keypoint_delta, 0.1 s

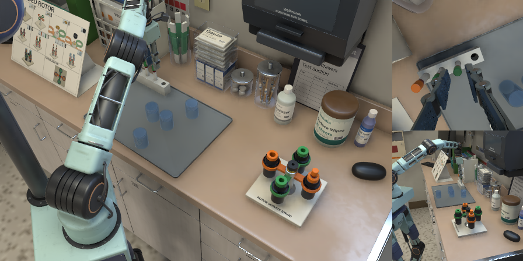R -191 941 1174, 6 100 5, 70 0 -71, 30. Base. Camera 1077, -2 75 66, 100 3 0

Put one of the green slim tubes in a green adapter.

R501516501500500501500500501 B500500500
